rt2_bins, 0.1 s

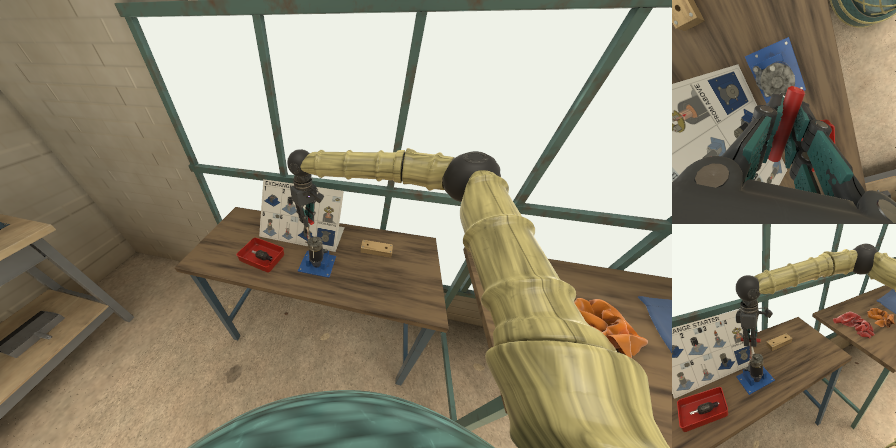R 825 36 276, 0 0 -100, -54 84 0, 14. Camera 135 -9 824, 76 -8 -64, -10 -99 0

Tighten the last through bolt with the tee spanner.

0 128 128 128 128 128 167 255
